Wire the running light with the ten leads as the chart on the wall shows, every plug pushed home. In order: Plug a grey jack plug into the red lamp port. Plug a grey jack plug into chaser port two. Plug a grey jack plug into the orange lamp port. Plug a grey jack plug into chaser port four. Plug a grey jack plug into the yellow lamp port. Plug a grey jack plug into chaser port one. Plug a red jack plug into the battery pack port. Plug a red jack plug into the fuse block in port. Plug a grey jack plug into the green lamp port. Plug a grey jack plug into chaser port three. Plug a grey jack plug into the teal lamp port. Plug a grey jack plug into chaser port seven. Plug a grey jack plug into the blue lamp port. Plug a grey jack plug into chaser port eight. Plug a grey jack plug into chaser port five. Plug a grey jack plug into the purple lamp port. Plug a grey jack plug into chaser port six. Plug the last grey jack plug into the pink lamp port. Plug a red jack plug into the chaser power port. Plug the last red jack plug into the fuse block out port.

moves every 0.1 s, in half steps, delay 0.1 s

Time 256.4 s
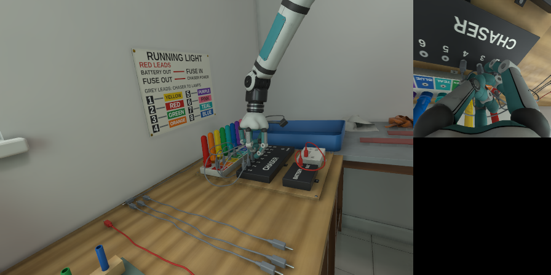C514 R533562420487599494406486469023t500530594i520494647m510494622r506485611l481494647e583427365

R500494500
hold
R503498499501500498500
hold
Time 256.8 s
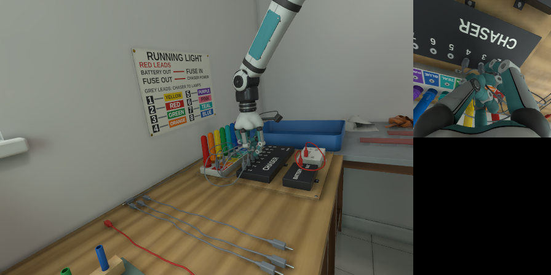C514 R532561420499600500405499470022t500530594i520494647m510494622r506485612l481494647e580427363

hold
hold
Ri493502500l507502500
hold
Ri493502499l508502499
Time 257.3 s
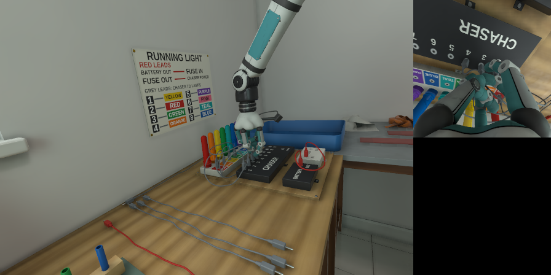C514 R532561420500600500405500470023t500530594i519494647m510494622r506485611l482494647e580427363

Ri490503497l510503496
Ri490503496l511504495
Ri490503496l510503495
Ri489503494l511503494
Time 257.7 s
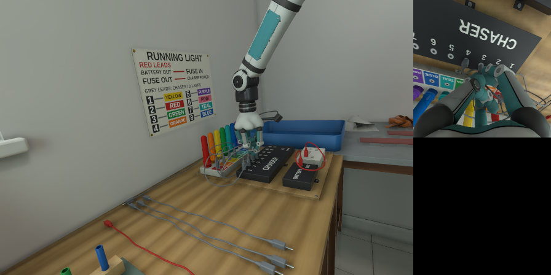C514 R532561420500600500405500470023t500530593i510497646m510494622r506485612l491497645e580427363

Rl512503493
Rl514502491
Ri489502494
Rl514501491
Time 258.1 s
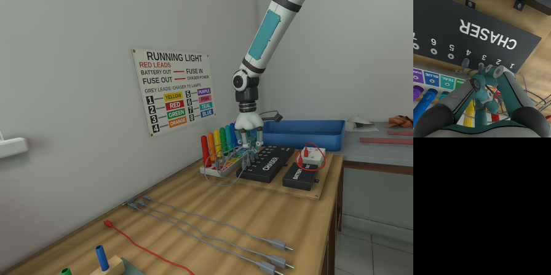C514 R532561420500600500405500470023t500530594i510498646m510494622r506485611l491498645e580427363

Rl515500491
hold
R502502501
R501506503
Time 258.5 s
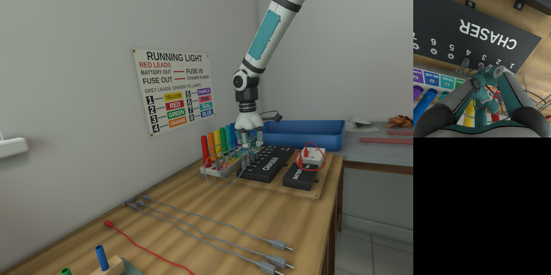C514 R532561420500600500405500470022t500530593i510498646m510494622r506485611l492497645e580427363

R502510501
R504516502l512504493
R504520500l513504491
R504522500
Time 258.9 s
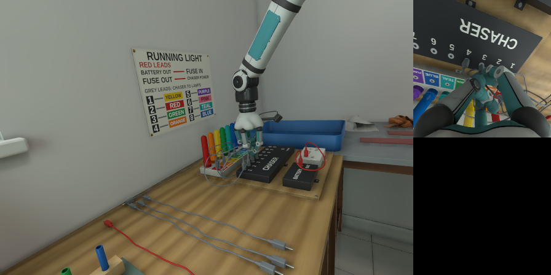C514 R532561420500600500405500470023t500530594i510500645m510494622r506485611l492499645e579428364

R505526498l514501491
R505528498498500499500l515499491
Rl515497491
R504524502
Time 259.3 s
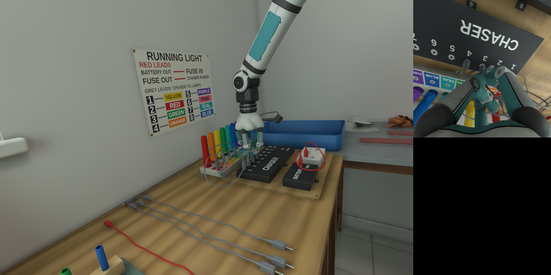C514 R533562420500600500405500470023t500530594i510501645m510494622r506485611l492500644e579429364

R504518500
hold
hold
hold
hold
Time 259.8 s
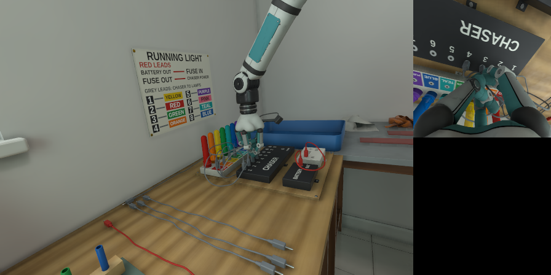C514 R533562420500600500405500470023t500530594i511501645m510494622r506485611l493499644e579429364

R505512498
R505506498
R504502500
R504498500
Rl510502495
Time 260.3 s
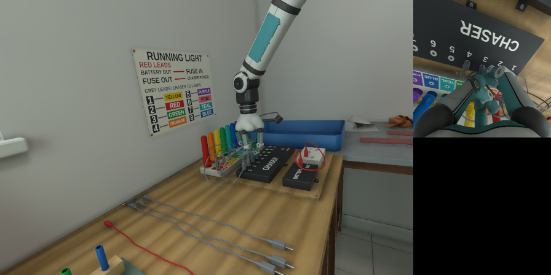C514 R533562421500600499405500470022t500530593i511501646m510494622r506485611l493497644e580428364

hold
Rl510504494
Rl512504492
R503500499i506498500l496498500
Rl494497501
Ri506497501
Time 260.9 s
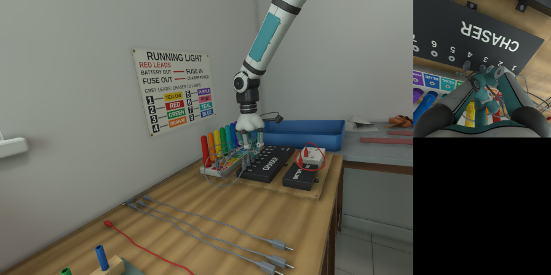C514 R533562421500600500405500470023t500530594i511501646m510494622r506485611l493499645e580428364

Ri506497500l494497500
Ri506496500l493498500
Ri503496501l493498501
hold
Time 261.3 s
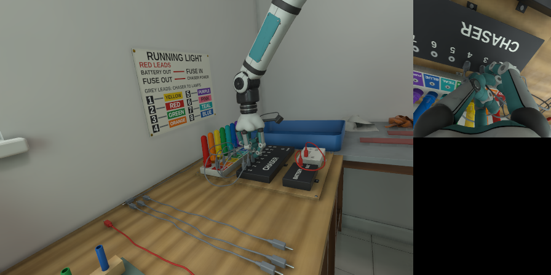C514 R533562421500600500405500470023t500530593i519497645m510494622r506485611l485495645e580428364

Ri500498501
hold
hold
R499484497
R496468495504496500500
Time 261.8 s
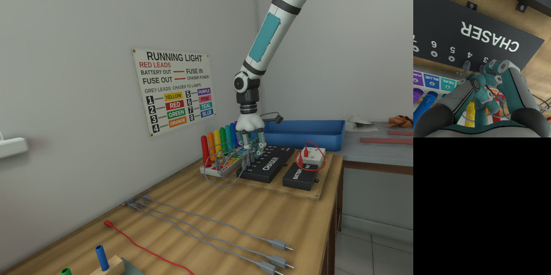C514 R533562420500600499405500470023t500530594i520494647m510494622r506485611l481494646e580428364

R479448489517480498500
R460438481529460493500
R441440470539444492500
R430454466542436493500
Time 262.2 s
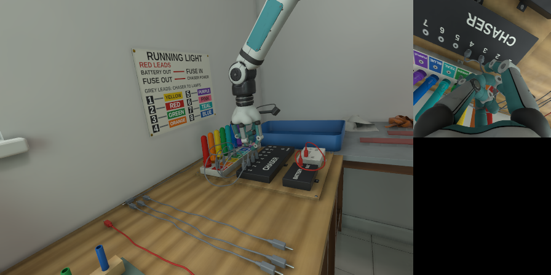C514 R527551418502599515413509452023t500530593i520494647m510494622r506485611l481494646e580420353

R422468464540430494500
R419480465537428495500
R417492464532428495500
R415500463531428494500
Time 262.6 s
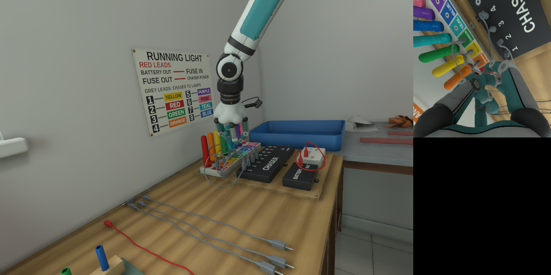C514 R509545411491591541448531420023t500530594i520494647m510494622r506485611l481494646e576418343

R414508465529430493500
R414512465527432492500
R414520465525432491500
R412526466525434491500
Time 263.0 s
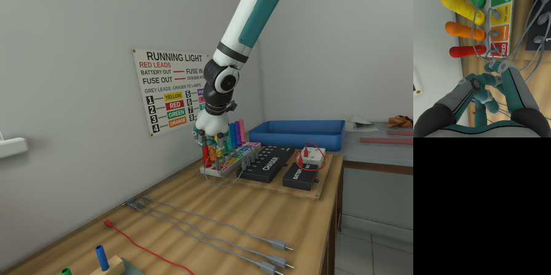C514 R490547403472583549495550414023t500530593i520494647m510494622r506485611l481494646e568422340

R413534467525436491500
R413538467525440491500
R413544468524444490500
R412548470524448490500
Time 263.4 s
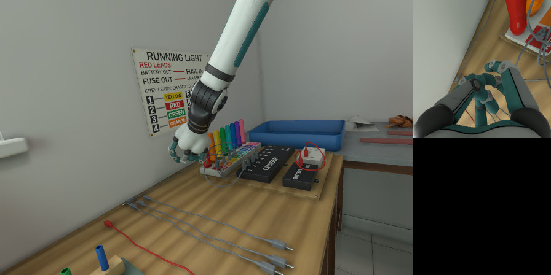C514 R473554397458577548533562429023t500530594i520494647m510494622r506485611l481494646e561428340

R414554469520458493500
R420556472515472497500
R435548478
R453538486502496501500
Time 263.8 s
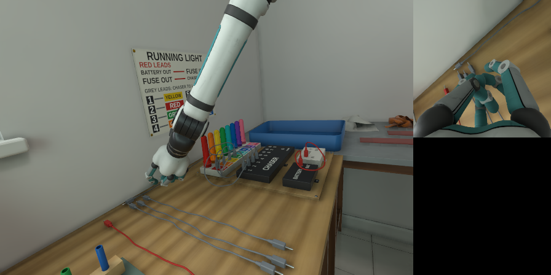C514 R454566389449574544556568452023t500530594i520494647m510494621r506485611l481494646e549442339

R473522495
R491510500
R499502502
hold
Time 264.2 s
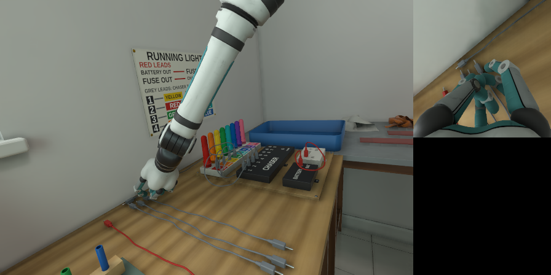C514 R446572387448573543557568454023t500530593i520494647m510494622r506485611l481494646e545450338

hold
hold
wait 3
R504496502
R505496503
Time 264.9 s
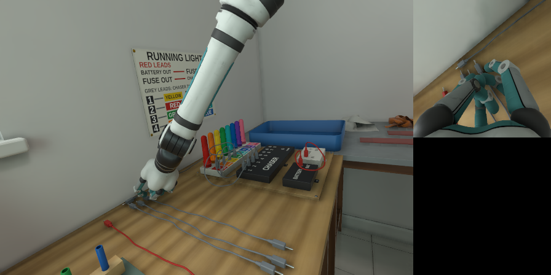C514 R446572387448573543557568454023t500530593i520494647m510494622r506485611l481494646e545450338

hold
hold
hold
R503504499
R504512497499502502500
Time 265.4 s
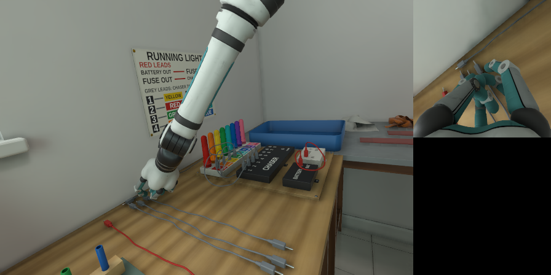C514 R447572388448573543557568454023t500530594i520494647m510494621r506485611l481494646e545450338

R504518497
R500518500
R499514502
R499508502
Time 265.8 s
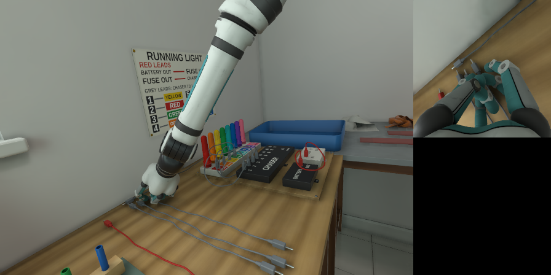C514 R446576387448573544556568453023t500530593i520494647m510494622r506485611l481494646e544453339

R495502502
R490500501l500500501
R490498501
R492498502
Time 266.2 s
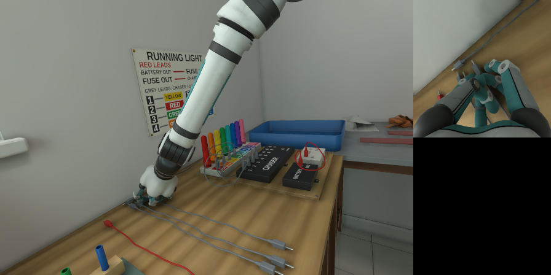C514 R444577388448573544556568453023t500530594i519494647m510494621r506485611l481494647e543455339

R495498502
R497498501
hold
Rl499500499
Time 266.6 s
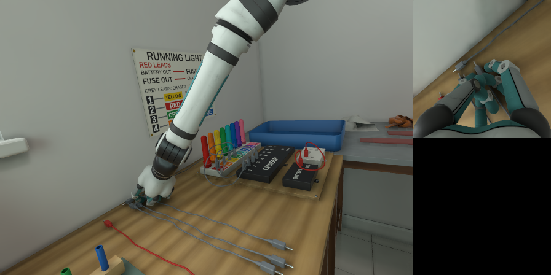C514 R443577388448573544556568453023t500530593i519494647m510494621r506485611l481494647e543456339

R502498501
hold
Ri500500499
Rl500500501
hold
hold
R503496499i500500501l500501501
hold
Rl500501500
Rl500500499
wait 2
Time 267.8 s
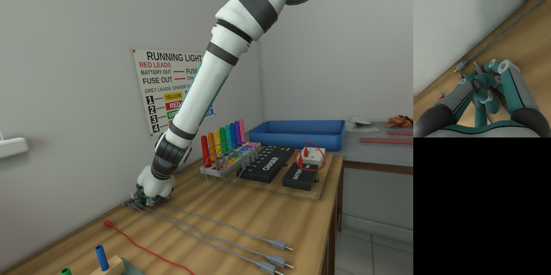C514 R443576388447573544556568453023t500530593i519494647m510494621r506485611l481494647e542456339

Ri492503499l509503498
Ri487504493l513504493
Ri486504492l513504493
Ri487504492l513504492
Ri487503491l513503491
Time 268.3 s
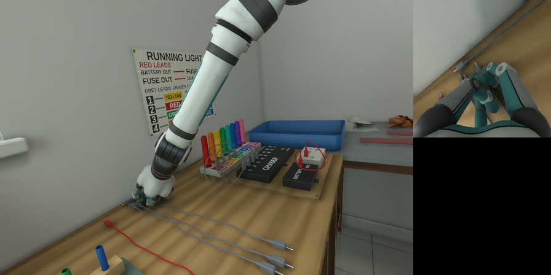C514 R443576388447573544556568453023t500530594i512497643m510494621r506485611l488498643e542456339

Ri487502491l513502491
Rl513501492
Ri487501492
hold
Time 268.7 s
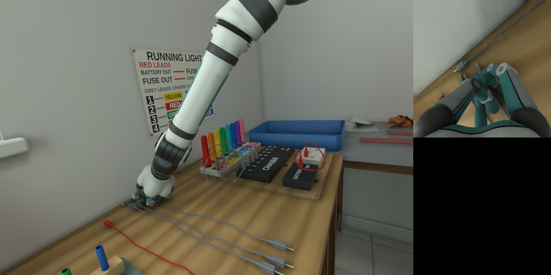C514 R443576388447573544556568453023t500530593i511498643m510494621r506485611l489499642e542456339

hold
R510486503
R518470505
R535448510496512503500
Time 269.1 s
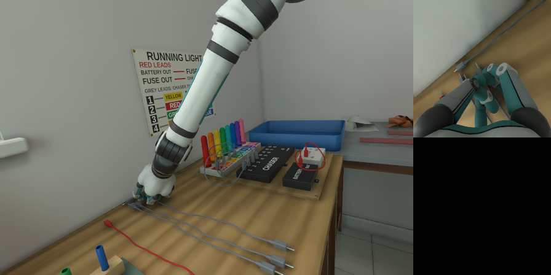C514 R444574388447573544556568453023t500530594i511498643m510494621r506485611l489499642e544453339

R551432514491526504500
R562424516483542507500
R568426514477556508500
R569432511475564509500
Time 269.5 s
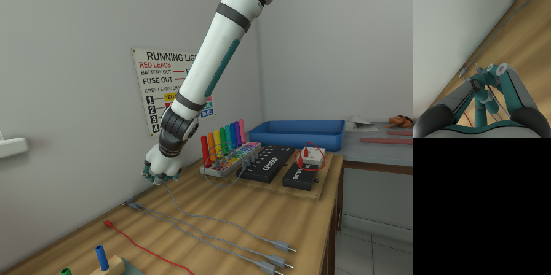C514 R454561391455575548540565436023t500530593i511498643m510494621r506485611l489499642e549442338

R569436511475566509500
R572440514472566510500
R574444515471568512500
R576448516471568512500
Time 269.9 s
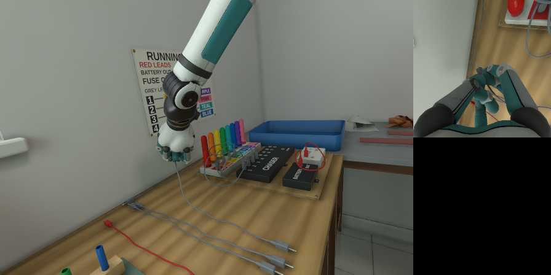C514 R471546394475583550492550414023t500530594i511498643m510494621r506485611l489499642e560428336

R575450518468568512500
R574454522466570516500
R577460526467572519500
R576466528466570520500
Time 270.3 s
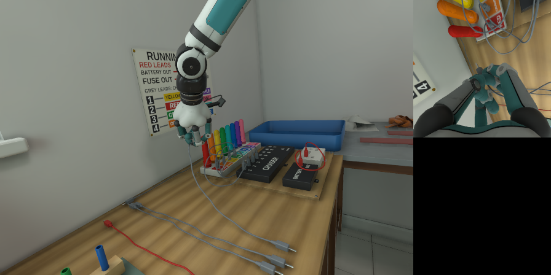C514 R485538398486590541450529418023t500530593i511498643m510494621r506485611l489499642e567421337

R576472532465570522500
R576478537468572526500
R574484540469570528500
R570492547469570531500
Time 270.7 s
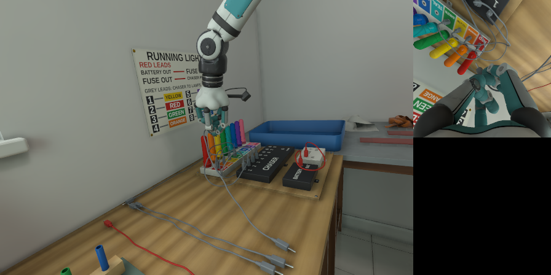C514 R503533405485596523409496458023t500530594i511498643m510494621r506485611l489499642e581414342

R569500553471570532500
R564510558474566531500
R559516564478564531500
R552528572481562531500
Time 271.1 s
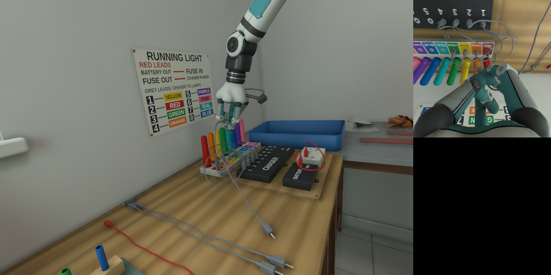C514 R514534416473595515404472503023t500530593i511498643m510494621r506485611l489499642e587413347

R545538577484558530500
R537550582488548526500
R530558583494536519500
R520568579497520510500
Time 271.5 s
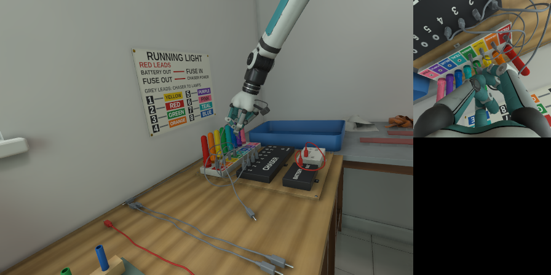C514 R523543433461590518421457543023t500530593i511498643m510494621r506485611l489499642e590417357

R513572573
R506562556
R505548537
R501528519
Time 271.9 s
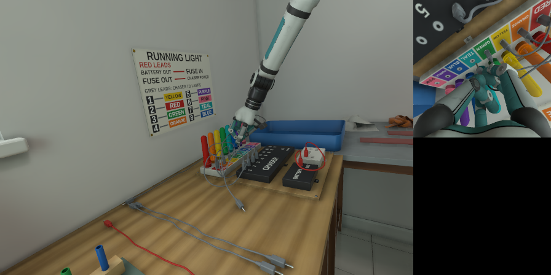C514 R525559448460590519424456548023t500530593i511498643m510494621r506485611l489499642e587431372

R501512507502500501500
hold
hold
hold
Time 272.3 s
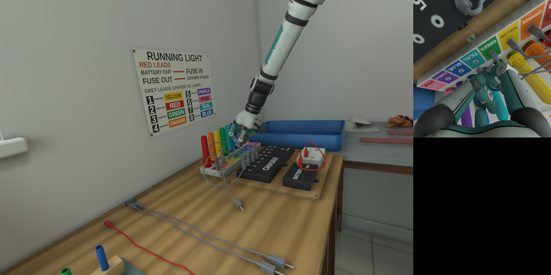C514 R525560449459589520424455547023t500530593i511498643m510494621r506485611l489499642e587433374

hold
hold
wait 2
R502500496
R500500496
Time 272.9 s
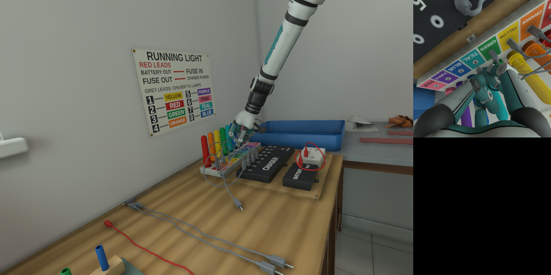C514 R525560449459589520424455547023t500530593i511498643m510494621r506485611l489499642e587433373

hold
hold
hold
R502500501500498500500
R501502503502496501500
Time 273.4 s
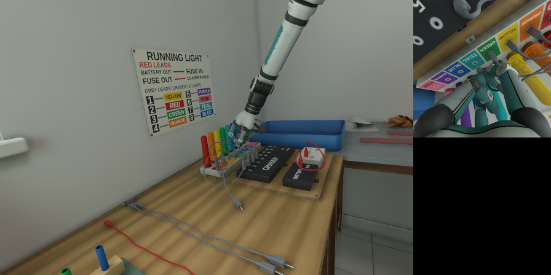C514 R525561449459589520424455547023t500530594i511498643m510494621r506485611l489499642e587433373

R498504504
R498502504
R498502504
R498502504
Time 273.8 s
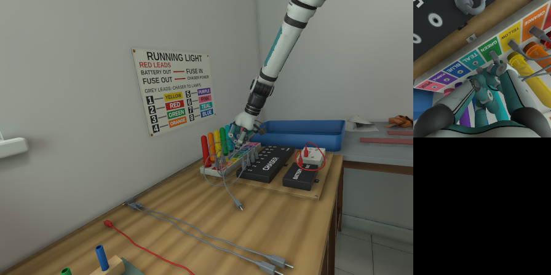C514 R524562450459589520424455546023t500530593i511498643m510494621r506485611l489499642e586434374

R498502504
R499502502
R504504497501500503500
R507504495503500506500
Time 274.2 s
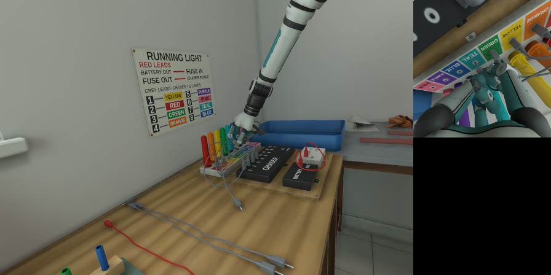C514 R524563450459589520424454546023t500530593i511498643m510494621r506485611l489499642e586435375

R511502492504500509500
R514502492506500510500
R511504492506500510500
R510504494503500506500
